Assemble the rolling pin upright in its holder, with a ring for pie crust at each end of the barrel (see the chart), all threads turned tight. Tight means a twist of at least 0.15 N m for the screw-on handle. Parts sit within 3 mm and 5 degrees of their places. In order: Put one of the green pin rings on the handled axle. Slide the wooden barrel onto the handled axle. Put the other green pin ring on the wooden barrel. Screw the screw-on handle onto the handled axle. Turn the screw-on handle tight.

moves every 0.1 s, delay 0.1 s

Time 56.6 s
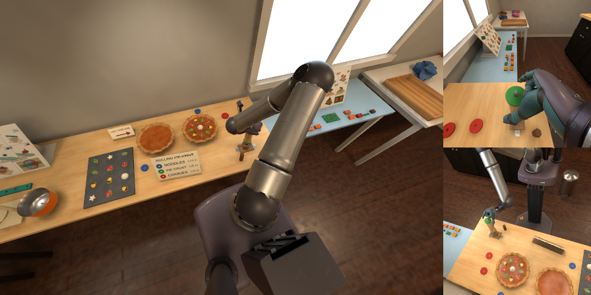C559 R541684397498581558600502500068t515491624i515604624m506544572r490541562l479539556e559572343

Rt499498499m500500501r500500502l500500502
Rr500500502
Rr500500502l500500502
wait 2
Rr500499501
Rl501500500
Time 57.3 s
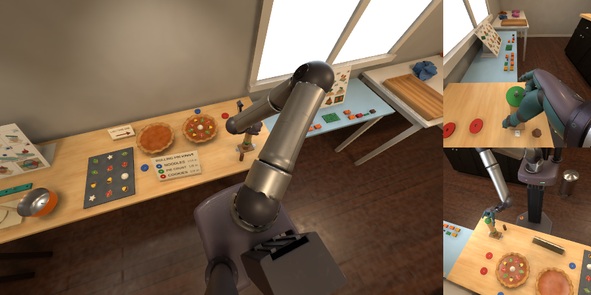C559 R541684397498581558600502500072t515488623i515605624m506544574r490540566l479539559e559572343

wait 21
R500494494
R500488489
R500480481499500500500
R498478472497501500500t500511502i500490502
R495488462491502501500t500518502i500482502
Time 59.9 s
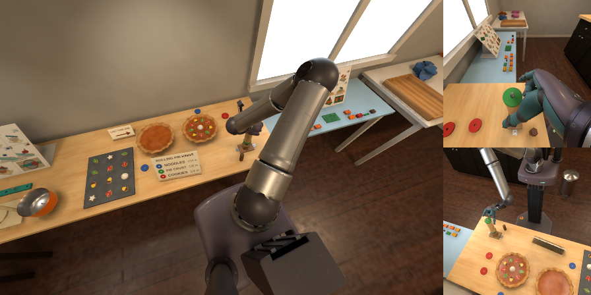C559 R541679392498582557600502500069t515490623i515603624m506544574r490540566l479539559e559566340

R491503454485503501500i500484501
R489520456480504501500t500512500i500489500e499506506
R487532462478505501500t500511500i500489500e499520516
R488540472476506501500t500503500i500498500e499531523
R489546480476506501500t500507500i500495500m500500498r500500498l500500499e498538526
